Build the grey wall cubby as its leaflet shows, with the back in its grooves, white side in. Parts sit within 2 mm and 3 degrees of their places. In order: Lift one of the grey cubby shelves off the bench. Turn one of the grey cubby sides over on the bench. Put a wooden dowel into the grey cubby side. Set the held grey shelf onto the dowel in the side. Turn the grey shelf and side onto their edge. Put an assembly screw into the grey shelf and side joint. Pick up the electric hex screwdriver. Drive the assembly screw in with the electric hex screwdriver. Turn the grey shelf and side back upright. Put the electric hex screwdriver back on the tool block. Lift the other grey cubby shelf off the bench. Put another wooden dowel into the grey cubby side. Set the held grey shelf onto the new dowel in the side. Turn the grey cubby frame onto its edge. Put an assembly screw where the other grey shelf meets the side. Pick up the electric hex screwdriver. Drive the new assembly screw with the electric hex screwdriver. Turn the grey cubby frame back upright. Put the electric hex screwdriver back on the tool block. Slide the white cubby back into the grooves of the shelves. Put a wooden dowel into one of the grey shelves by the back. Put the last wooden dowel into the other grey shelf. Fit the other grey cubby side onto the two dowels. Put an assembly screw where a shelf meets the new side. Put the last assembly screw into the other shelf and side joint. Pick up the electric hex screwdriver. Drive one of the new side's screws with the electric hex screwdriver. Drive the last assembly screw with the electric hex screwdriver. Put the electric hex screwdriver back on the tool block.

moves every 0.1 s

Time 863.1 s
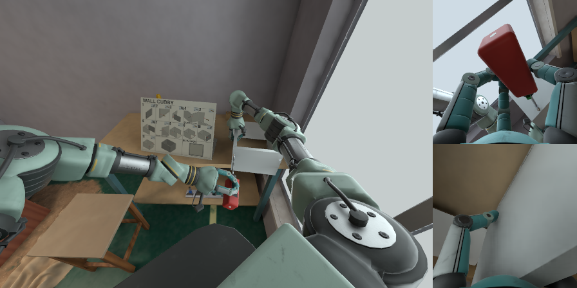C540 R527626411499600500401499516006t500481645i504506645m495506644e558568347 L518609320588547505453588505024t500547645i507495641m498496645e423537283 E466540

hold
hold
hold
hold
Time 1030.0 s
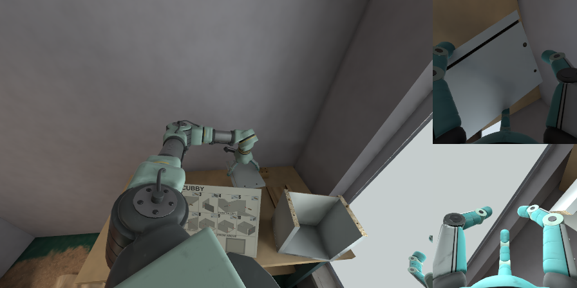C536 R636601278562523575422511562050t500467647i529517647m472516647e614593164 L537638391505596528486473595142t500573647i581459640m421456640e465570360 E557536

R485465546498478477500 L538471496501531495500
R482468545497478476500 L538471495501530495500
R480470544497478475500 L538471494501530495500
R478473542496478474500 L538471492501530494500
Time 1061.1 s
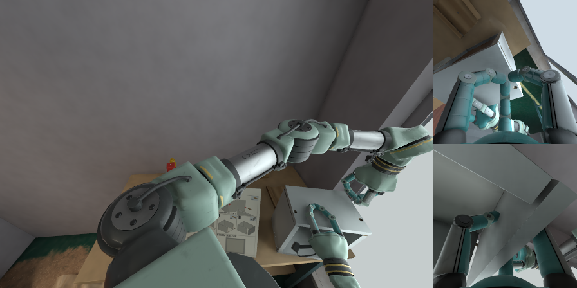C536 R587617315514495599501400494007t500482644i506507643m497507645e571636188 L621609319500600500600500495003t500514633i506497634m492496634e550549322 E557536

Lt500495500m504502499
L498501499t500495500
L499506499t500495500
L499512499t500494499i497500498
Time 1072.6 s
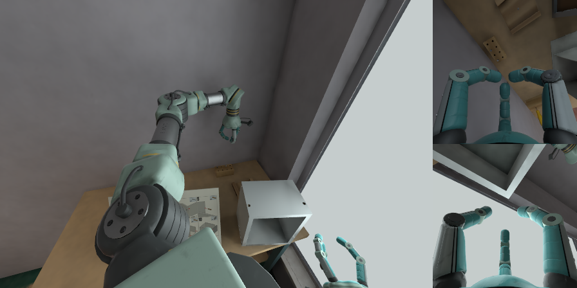C536 R584620289514495599501400495049t500467647i528516647m472516646e567636161 L520605404499600499522500402015t500515632i513493632m487492633e464544361 E557536

hold
hold
hold
hold
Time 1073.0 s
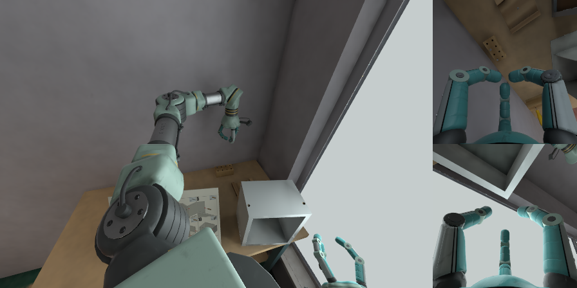C536 R583620289514495599500400495049t500467647i528516647m472516646e568636162 L519605404500600499522500402015t500515632i513493632m487492633e464544361 E557536

L502499499
hold
hold
R499500498 L499499498
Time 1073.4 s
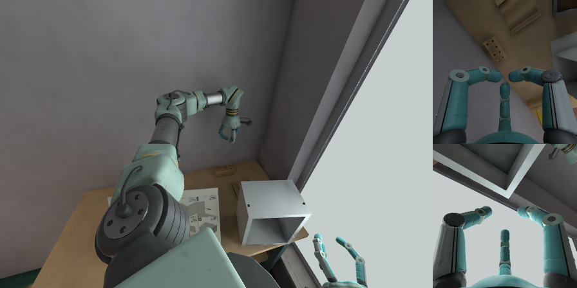C536 R584620289514495599501400495049t500467647i528516647m472516646e567636162 L519605404499600499522500402015t500515632i513493632m487492633e463544361 E557536

R498504498e500506502 L497503498e502506500
R498510499e501512502 L498510498e502512500
R499519499e501520502 L499519498e503521500
R500527499e501526502 L500526498e504527501
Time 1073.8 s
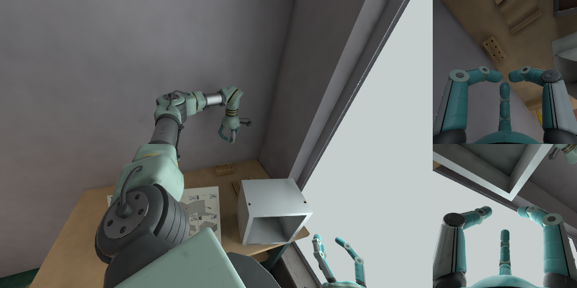C536 R584621289514495599501400495049t500467647i528516647m472516646e567635162 L519606404499600499522500402015t500515632i513493632m487492633e464543361 E557536

R500532499e500529501 L501531498e503531501
R500532498e500530501 L500531498e503531500
R499530498e501530501 L500530498e503531500
R499528498e501530502 L499528498e503530500
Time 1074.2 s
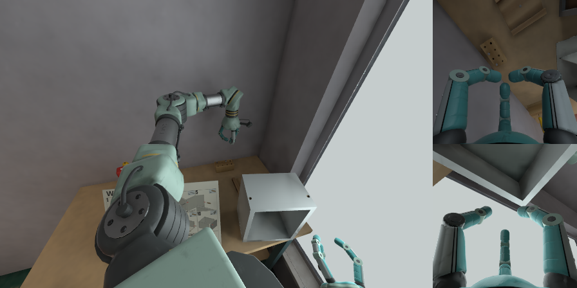C536 R583622289514495599501400495049t500467647i528516647m472516646e567635161 L519607404499600499522500402015t500515632i513493632m487492633e463543361 E557536

R500528498e502530502 L499528498e503531500
R500529499e502530502 L499528498e503531500
R500529499e501530502 L500528499e503531500
R500528499e502530502 L500527499e503530500
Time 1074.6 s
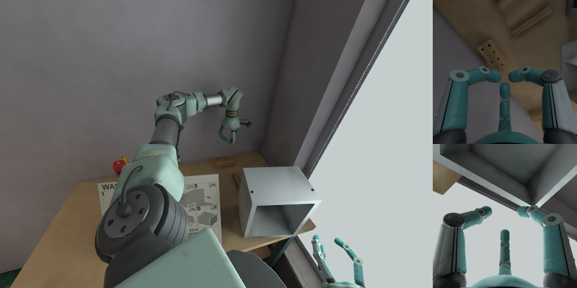C536 R583622289514495599501400495049t500467647i528516647m472516646e567635162 L519607404499600499522500402015t500515632i513493632m487492633e463543361 E557536

R500528499e501530502 L500528499e503530500
R500528498e501530502 L499528498e503530500
R500528498e501530502 L499528498e503530500
R499529498e501530501 L499528498e503530500
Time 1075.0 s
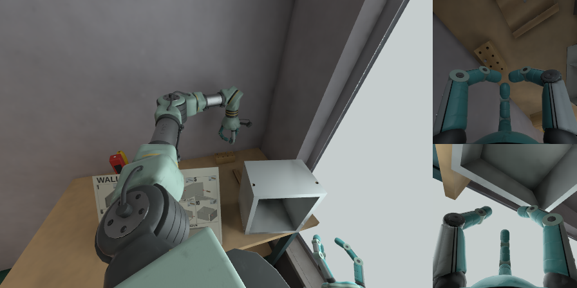C536 R584622289514495599501400495049t500467647i528516647m472516646e567635162 L519607404499600499522500402015t500515632i513493632m487492633e463543361 E557536

R499529499e501530502 L500528498e503531500
R499528499e502530502 L500527498e503530500
R500524499e503530503 L500523498e503529500
R500517499e504525503 L500517498e503523500
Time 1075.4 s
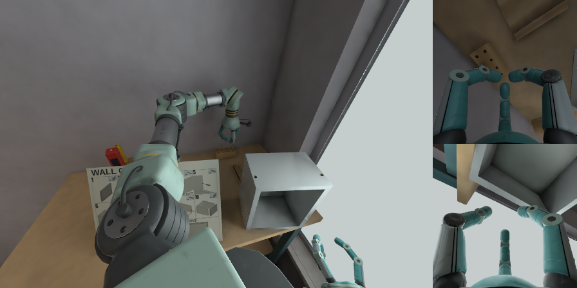C536 R583621289514495599501400495049t500467647i528516647m472516646e567635162 L519606404499600499522500402015t500515632i513493632m487492633e463543361 E557536

hold
hold
hold
hold
L499500500
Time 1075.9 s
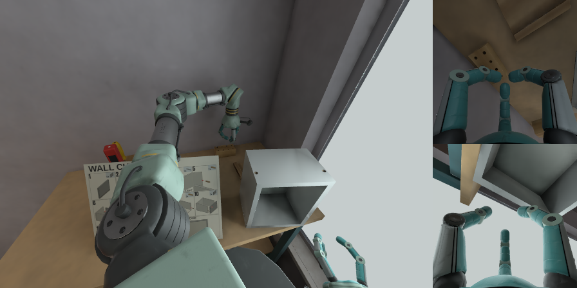C536 R584619289514495599501400495049t500467647i528516647m472516646e568636162 L519605404499600499522500402015t500515632i513493632m487492633e463543361 E557536

L499504503
L498508508
L497517517
L496525527
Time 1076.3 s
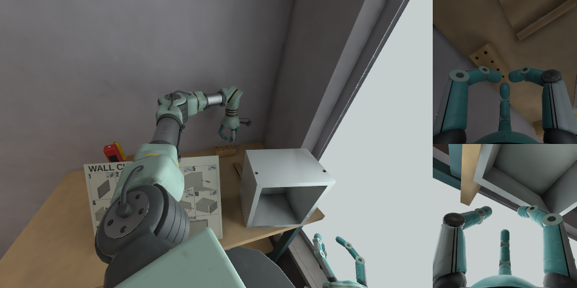C536 R584620289514495599501400495049t500467647i528516647m472516646e568636162 L519607406499600499522499402015t500515632i513493632m487492633e465544362 E557536

L496532533
L496534535501500499500
L496529530
L496522523
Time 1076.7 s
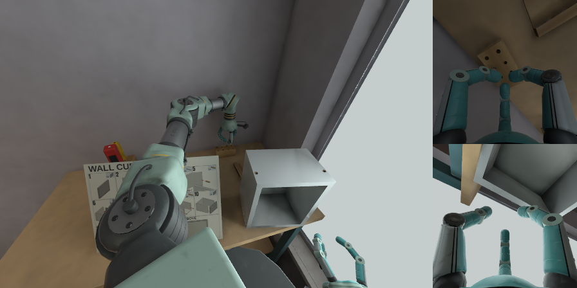C536 R584620289514495599501400495049t500467647i528516647m472516646e568636162 L518616416500600499522499402015t500515632i513493632m487492633e474549362 E557536

L497512513
hold
hold
L500499499
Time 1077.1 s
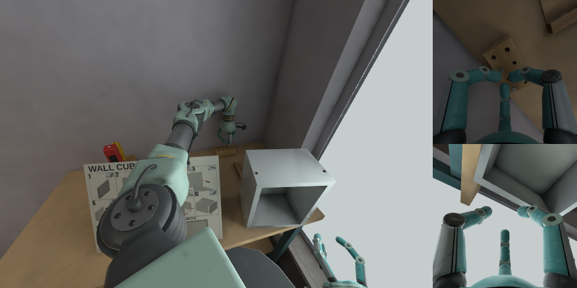C536 R583620289514495599501400495049t500467647i528516647m472516646e568636162 L517620420500600500522500402015t500515632i513493632m487492633e478552362 E557536

hold
hold
L500501499
L499503500
L499507502
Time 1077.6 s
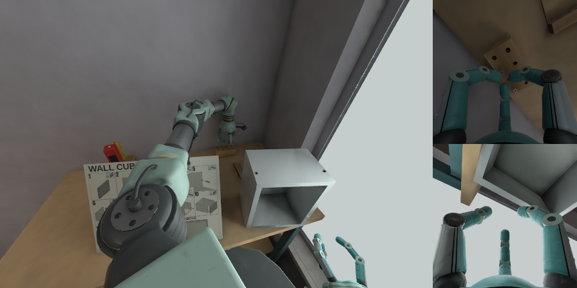C536 R583620289514495599501400495049t500467647i528516647m472516646e568636162 L517621421500600500522500402015t500515632i513493632m487492633e478552362 E557536

L499509503
L499512503
L499513502
L499513500
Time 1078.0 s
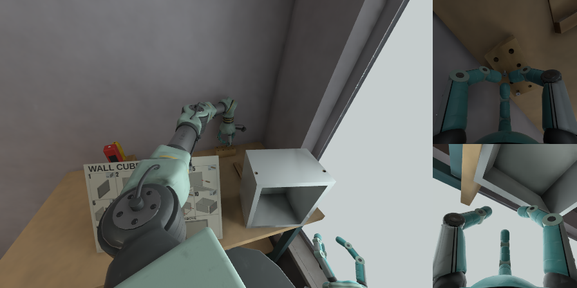C536 R583620289514495599501400495049t500467647i528516647m472516646e568636162 L517625422500600500522500402015t500515632i513493632m487492633e481554362 E557536

L499512499
L499510498
L499508498
hold
